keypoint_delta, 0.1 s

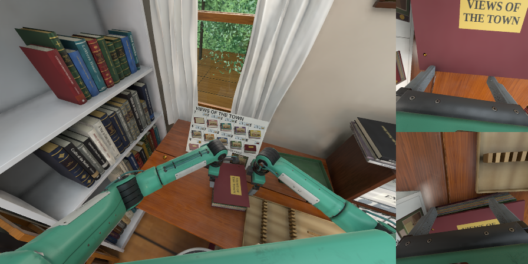R 278 703 349, -6 100 1, -21 0 -98, 109. L 96 703 387, 3 100 1, -23 1 -97, 110. Base. Head -6 45. Camera 775, 1 71 70, 100 -2 0

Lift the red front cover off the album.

R528505472518499500478499503 L541502495495497496520502488 B500500500 E500501
